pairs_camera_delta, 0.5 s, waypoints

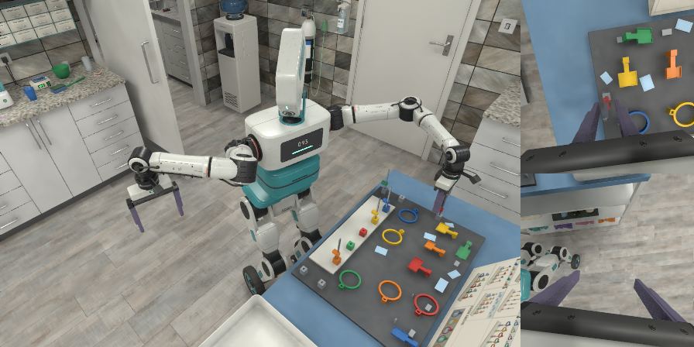R -338 158 1155, 5 77 64, -86 35 -36, 128. L 719 132 1359, 7 77 63, -70 48 -52, 36. Base. Camera 1079, -5 -77 -64

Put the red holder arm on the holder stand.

R: position x=+0 y=+0 z=+0 | L: position x=+6 y=+9 z=+0 rotation rx=-0.1 ry=+0.2 rz=-0.3 grip=-36
